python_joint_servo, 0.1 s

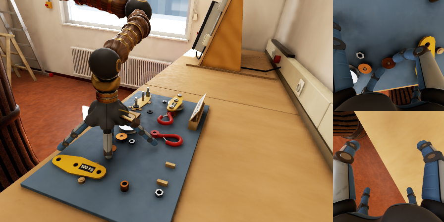R joints 1 98 86 120 82 89 139, 353 -671 1252, 1 -1 -100, 17 -99 1, 195, tips 0 -110 179, 109 0 179, 0 109 179, -109 0 179. L joints 13 80 -107 102 -104 76 22, 544 -102 981, 0 0 -100, 34 -94 0, 39, tips 0 29 163, 146 0 158, 0 -29 163, -146 0 158. Torso joints 492. Base. Camera 771 -603 1416, -9 88 -47, 99 15 8
right.servo_j([0.023, 1.711, 1.504, 2.087, 1.431, 1.560, 2.426])
right.gripper.move(0.195)
right.move_thumb(0.000, -0.110, 0.179)
right.move_index(0.109, 0.000, 0.179)
right.move_middle(0.000, 0.109, 0.179)
right.move_ring(-0.109, 0.000, 0.179)
left.servo_j([0.225, 1.390, -1.869, 1.782, -1.821, 1.320, 0.389])
left.gripper.move(0.039)
left.move_thumb(0.000, 0.029, 0.163)
left.move_index(0.146, 0.000, 0.158)
left.move_middle(0.000, -0.029, 0.163)
left.move_ring(-0.146, 0.000, 0.158)
torso.move(0.492)
base.move(0.000, 0.000, 0.000)

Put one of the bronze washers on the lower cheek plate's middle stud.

left.gripper.move(0.031)
left.move_thumb(0.000, 0.024, 0.163)
left.move_middle(0.000, -0.024, 0.163)
left.move_ring(-0.145, 0.000, 0.158)
